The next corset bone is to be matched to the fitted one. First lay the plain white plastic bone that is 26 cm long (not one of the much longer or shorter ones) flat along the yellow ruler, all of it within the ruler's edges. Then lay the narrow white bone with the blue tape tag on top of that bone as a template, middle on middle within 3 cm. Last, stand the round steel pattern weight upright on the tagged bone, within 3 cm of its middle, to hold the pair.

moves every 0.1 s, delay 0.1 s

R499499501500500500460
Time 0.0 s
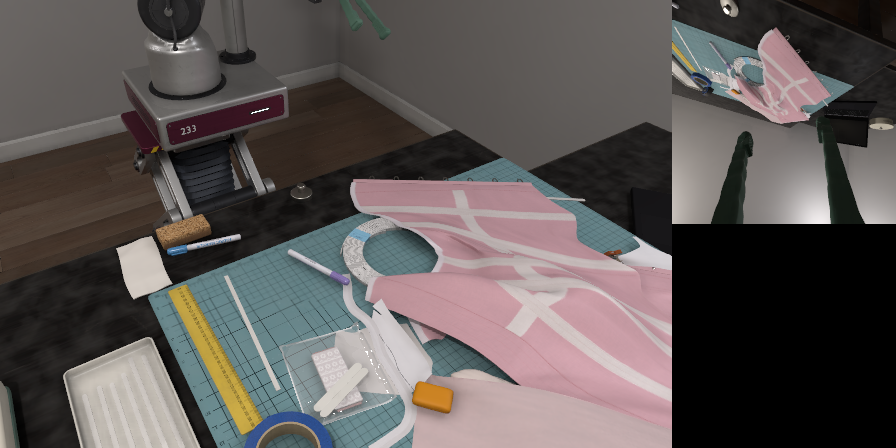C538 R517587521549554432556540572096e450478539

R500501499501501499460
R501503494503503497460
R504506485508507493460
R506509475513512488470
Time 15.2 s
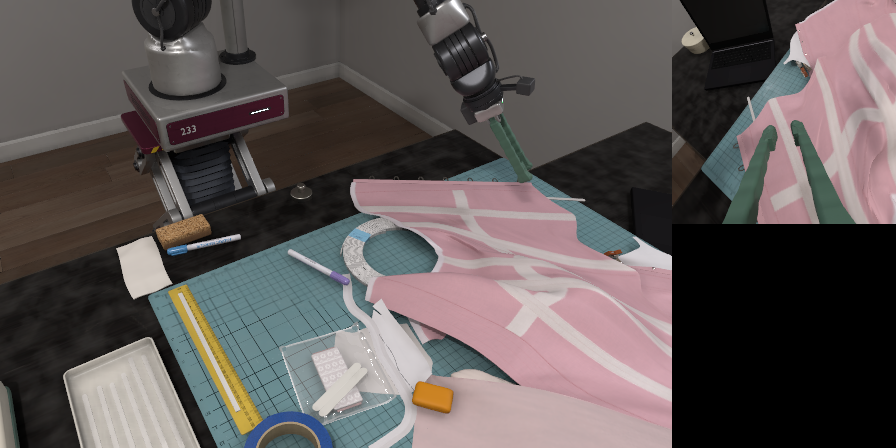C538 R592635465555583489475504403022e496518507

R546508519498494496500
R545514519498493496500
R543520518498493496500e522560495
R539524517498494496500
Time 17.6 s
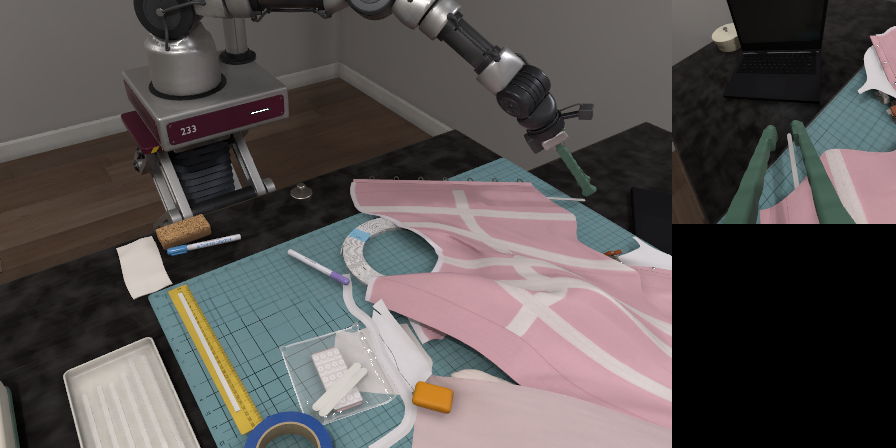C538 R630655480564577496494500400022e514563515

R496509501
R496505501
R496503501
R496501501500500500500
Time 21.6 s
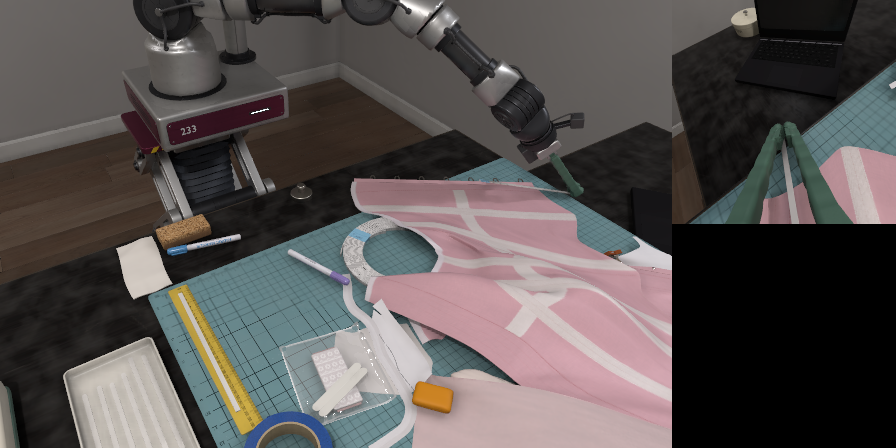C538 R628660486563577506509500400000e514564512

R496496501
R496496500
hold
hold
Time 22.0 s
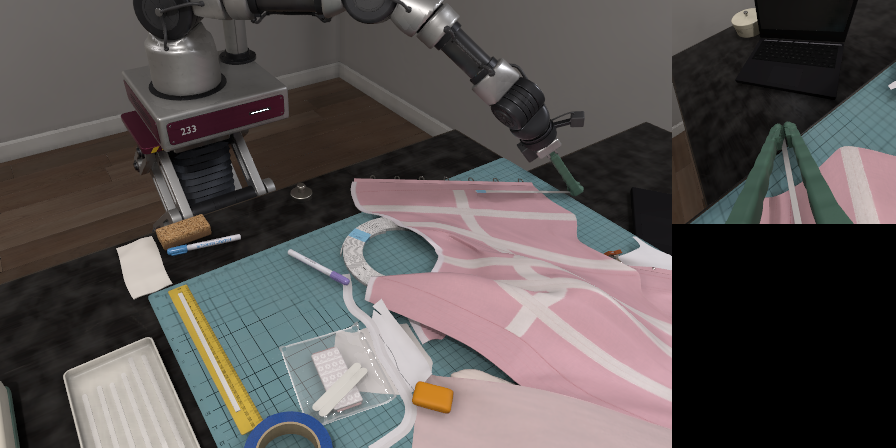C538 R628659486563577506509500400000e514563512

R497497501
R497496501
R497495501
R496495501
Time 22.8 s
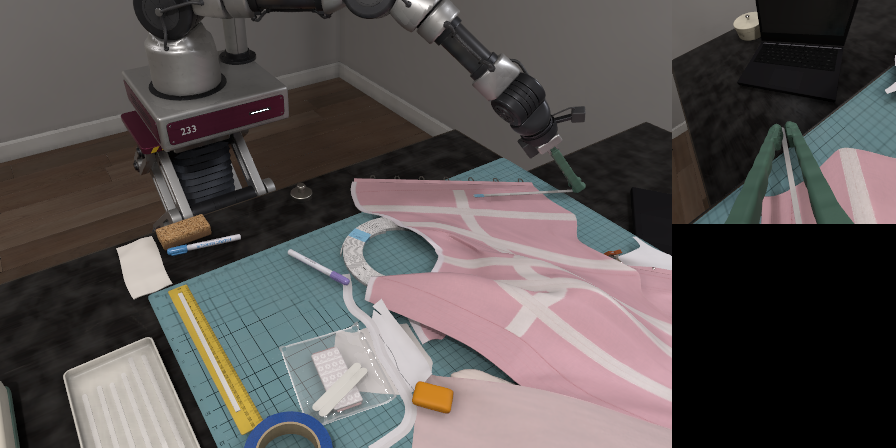C538 R628657486564577506509500400014e513561513

hold
R496498501
hold
hold
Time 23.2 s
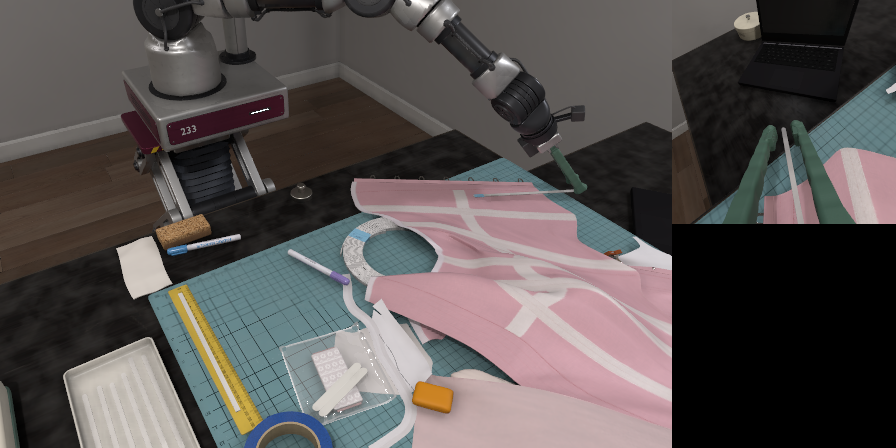C538 R628657487564577506509500400022e513561513

hold
R496502501500499500500
R494505502500497500500
R494506501
R496505500
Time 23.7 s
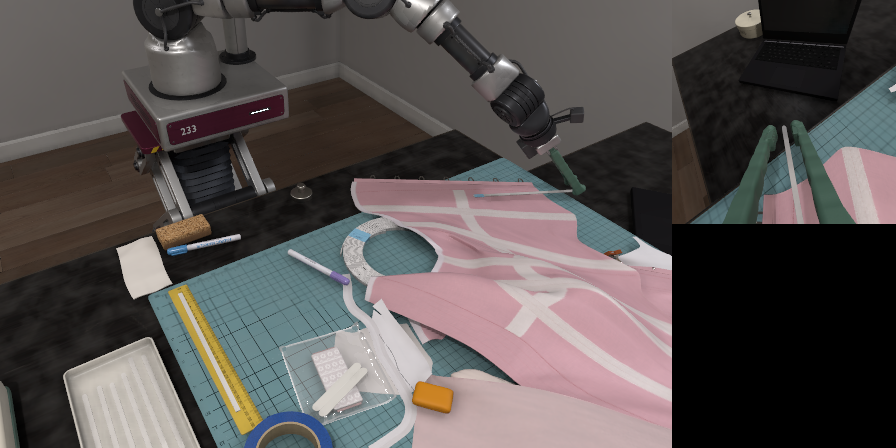C538 R627658487563577507511500401022e513561512

R497504501
R497503501
hold
hold
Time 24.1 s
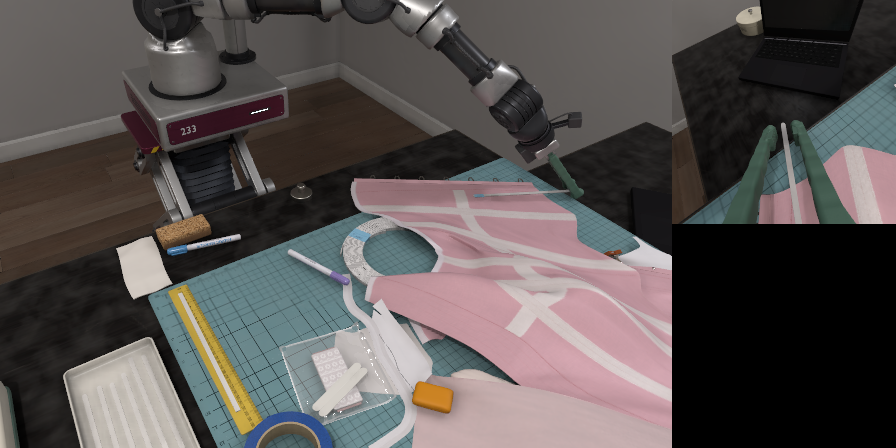C538 R627660487563577508512500401022e513563511

R496501501500500500492
hold
hold
hold
R496500502500500499486
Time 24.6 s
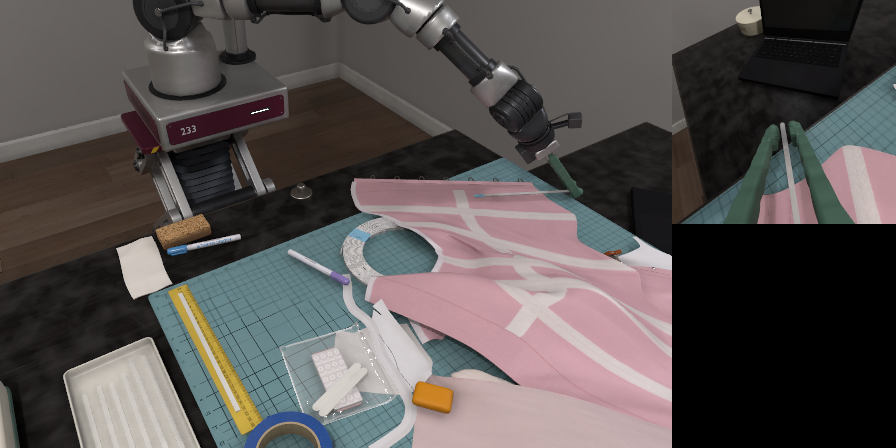C538 R627660486563577508512500401014e513563511

hold
R497499501
hold
hold
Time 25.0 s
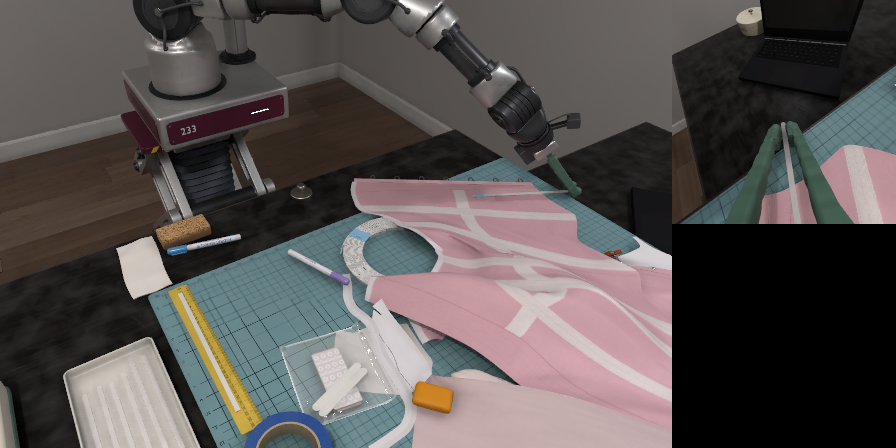C538 R627661487564577508512500401006e513563511

hold
R497496501
R497492501e500514489
R496479500500501500500
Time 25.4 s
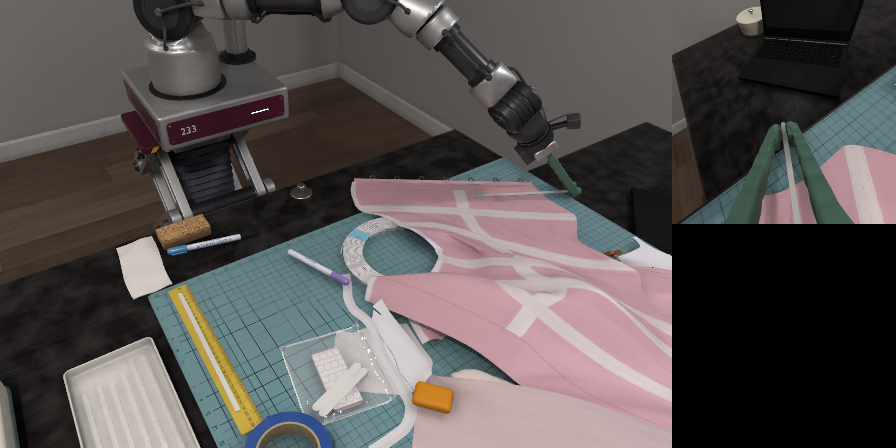C538 R627661487564577508512500401006e513563511

R494466497500503500500
R485459495500505500500
R476457490500507500500
R466461484500508500500
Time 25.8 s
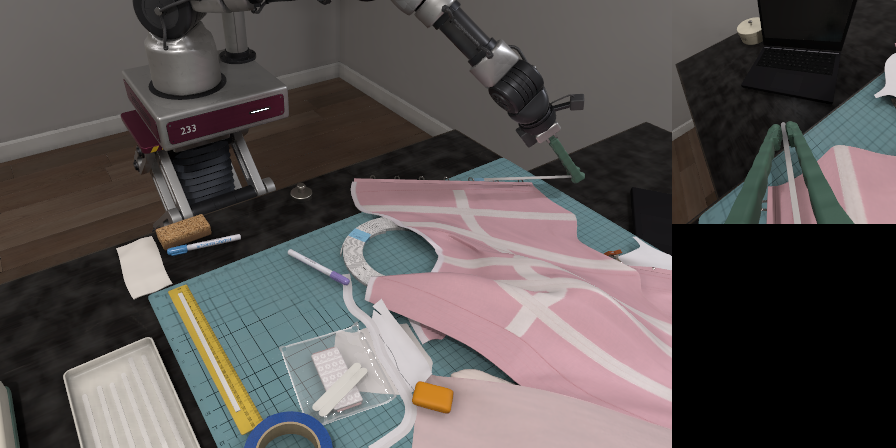C538 R624649486564577505508500400006e511550512

R459469480500509500500
R455477477501509500500
R454483474501508501500e478476470
R457490474501507501500e480485467
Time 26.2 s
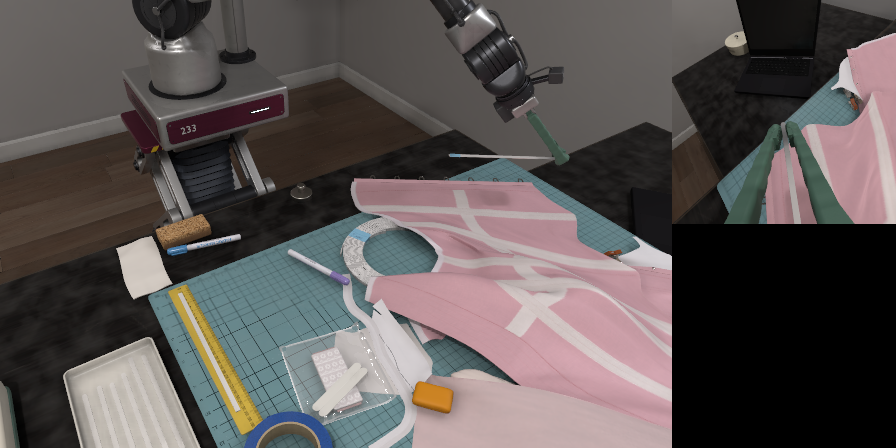C538 R611636479565576498497499400006e501526507

R460495476501507500500e482492469
R462499479500506500500e488495480
R464501480500506500500e497498497
R465501481499506499500e500499500
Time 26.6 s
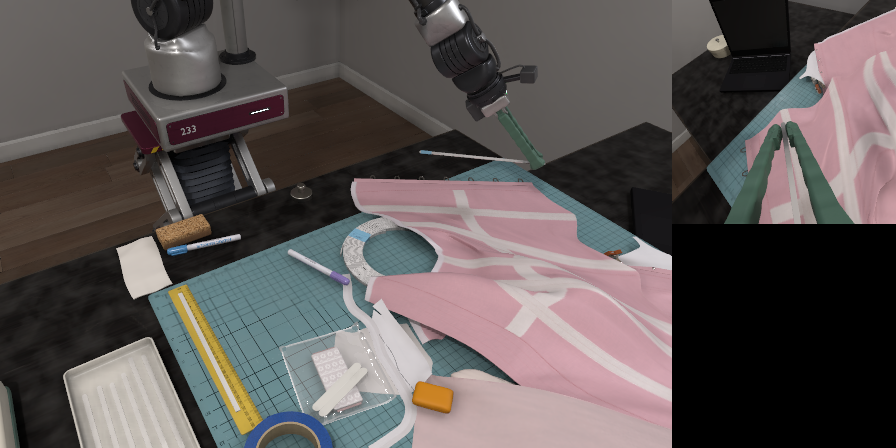C538 R592631466563577491485500401006e491516496

R460504477499507500500e498501494
R457503469499508500500
R456505467500509501500
R456504466500509500500
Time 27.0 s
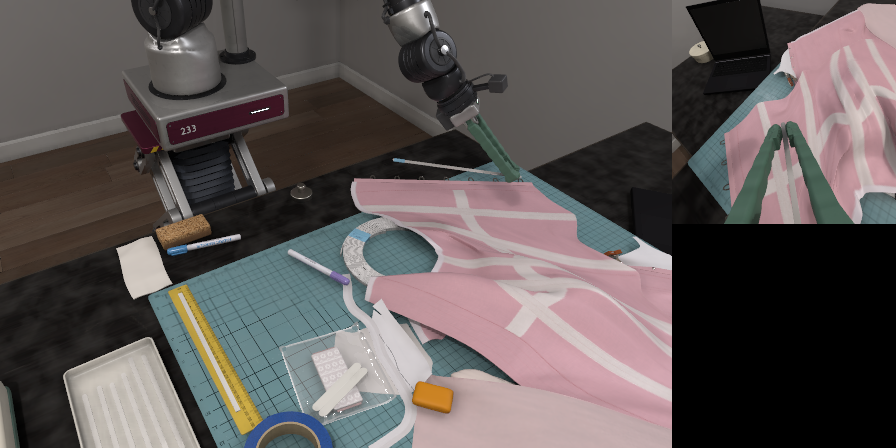C538 R577630454563576484475500403006e489511501

R456503466499509500500
R456503467499509500500e495507478
R457503467500509500500e495508476
R457502467500508500500e494509474
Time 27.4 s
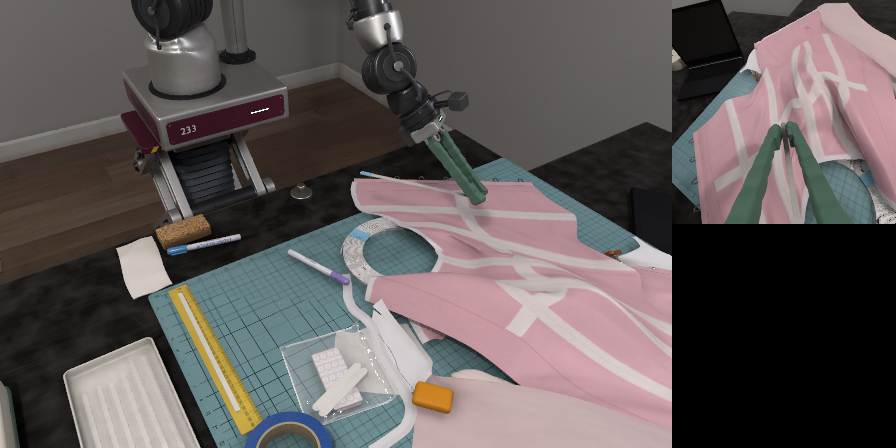C538 R559632438560576475462500407006e486509498

R457502467500508501500e493509472
R457503468500508501500
R458502467500509500500
R457502467500509500500
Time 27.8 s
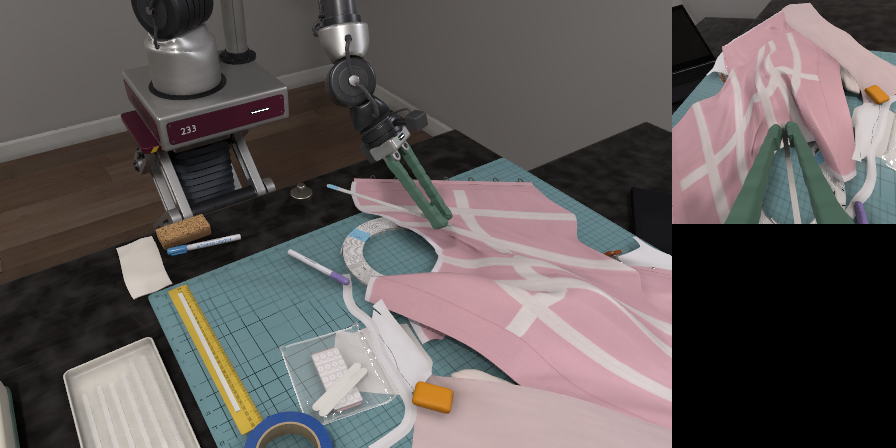C538 R543632424557576469452500412006e482508491

R457502467499508500500e492513471
R457502467499508500500e492514471
R458502468500508500500e490514471
R457502468500508500500
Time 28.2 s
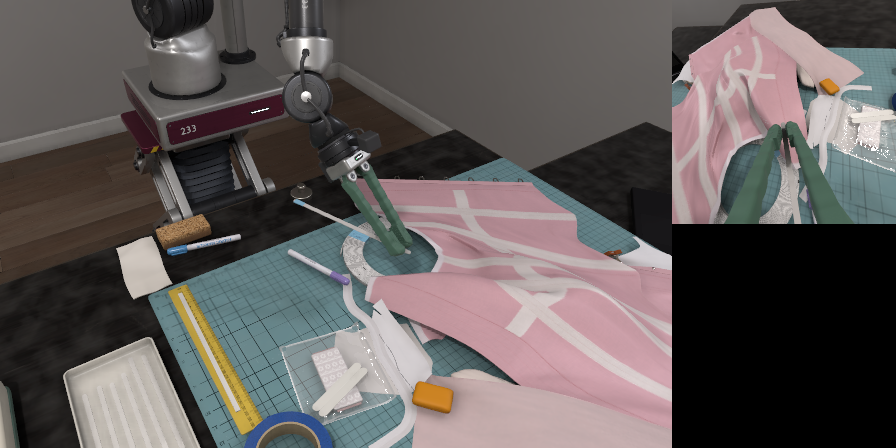C538 R525633408553576461441500419006e478509483

R456502467500509500500
R457503467499509500500
R458506468499508500500e490520470
R458509469500508500500e491523470
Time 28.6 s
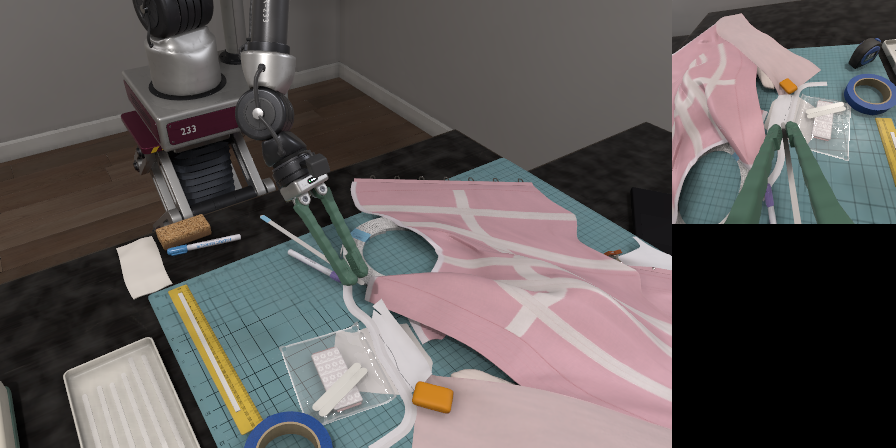C538 R507635393548576455431500427006e471511473

R458512469500509500500
R458514469499509500500
R459517471499508500500
R460520472500508500500e489534469
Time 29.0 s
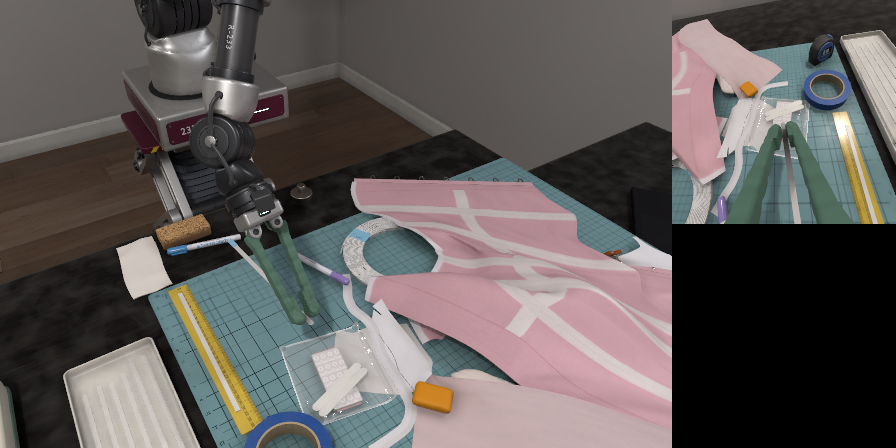C538 R487640376541575448422500438006e466518463

R463521475500508500500e491536471
R469520479499506500500e491534474
R477516485499504500500e492529479
R485510492e494523485
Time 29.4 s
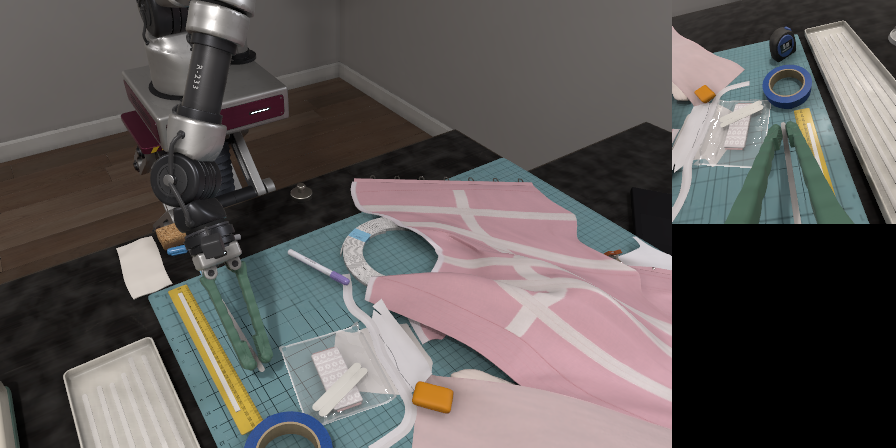C538 R471649364535575444415500447006e461528452

R493504497e497517490
R497501501e499513493
hold
hold
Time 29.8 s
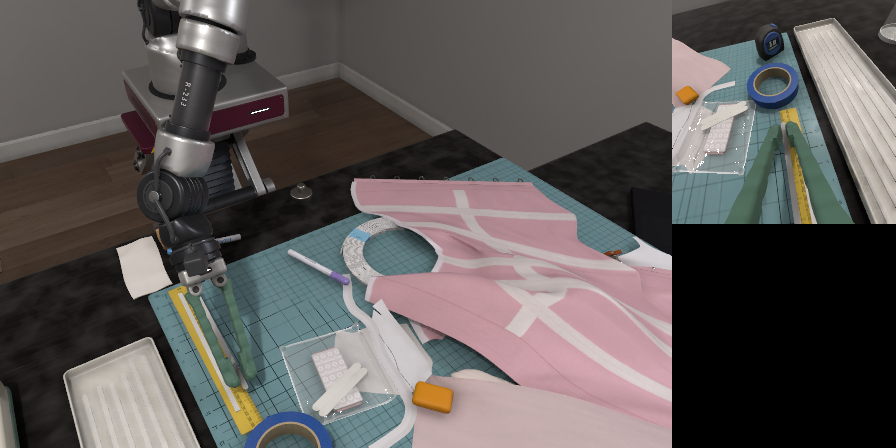C538 R467652361534575444415500448006e459531450

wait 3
R500500503
hold
R500500503
hold
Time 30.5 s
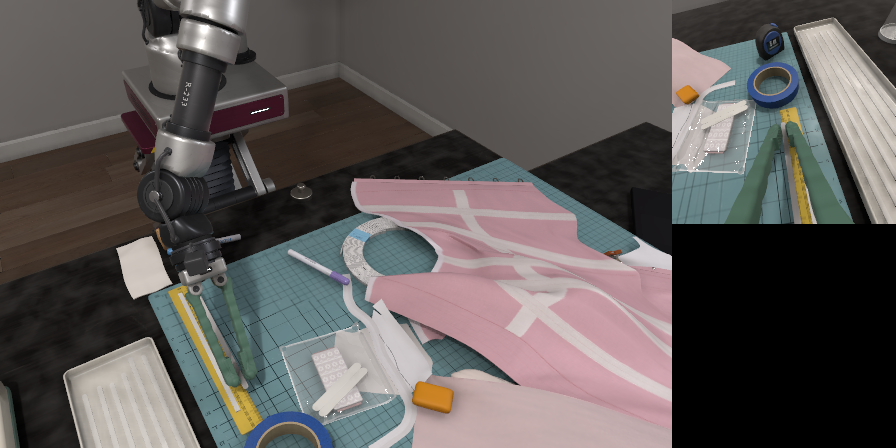C538 R467653361534575444415500448006e460531450

hold
R495502499500499499500
R491505496499499499500
R490507495
R492508496498500499500
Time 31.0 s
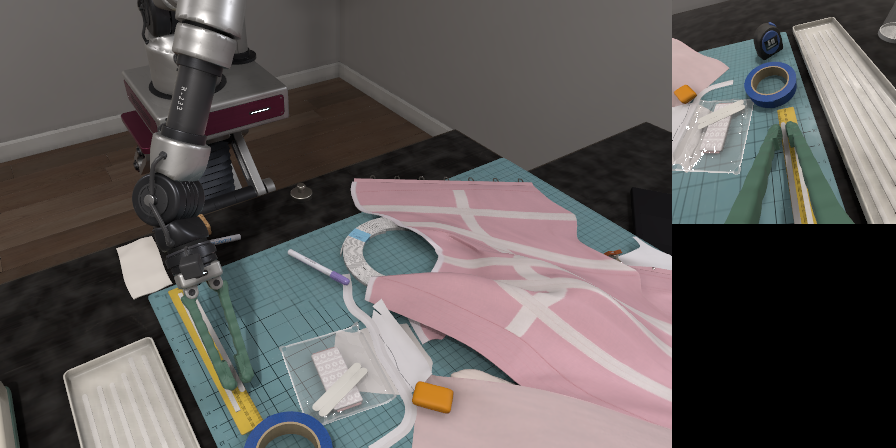C538 R466654360535575444415500447006e458533448

R496508499
R498506500
R499504501
R499502502
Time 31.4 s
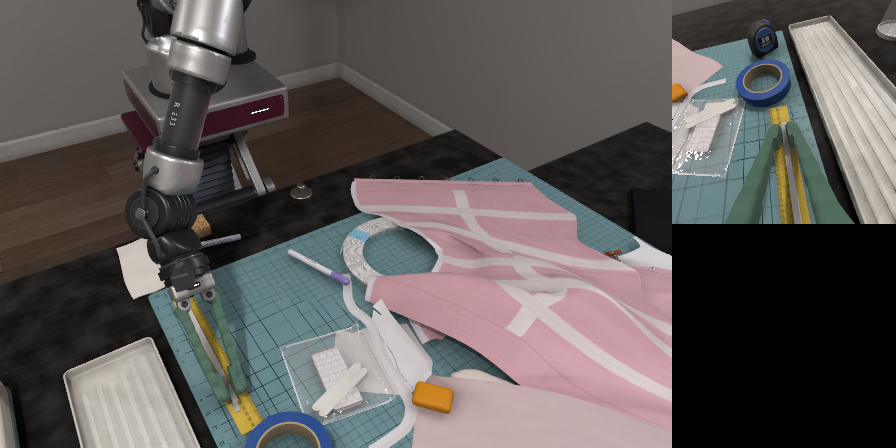C538 R464657359536573442415500447006e457537446

R499501502
hold
hold
hold
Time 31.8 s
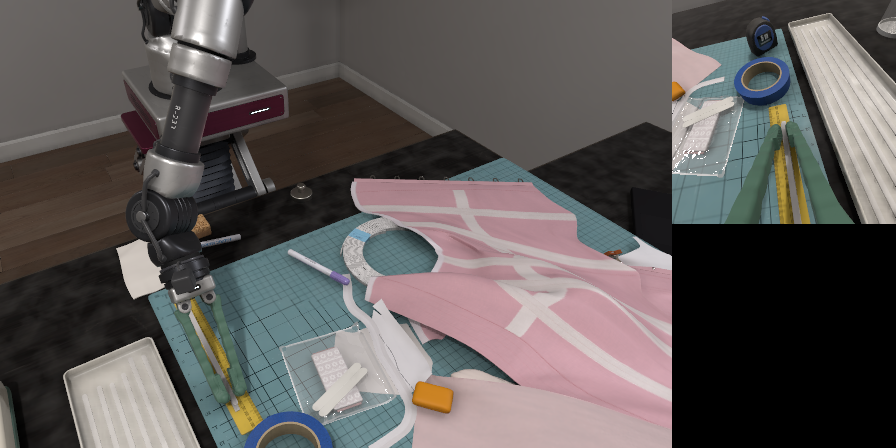C538 R464658359536574442415500447006e457537446

R500499502500500500510
hold
hold
hold
R499498501
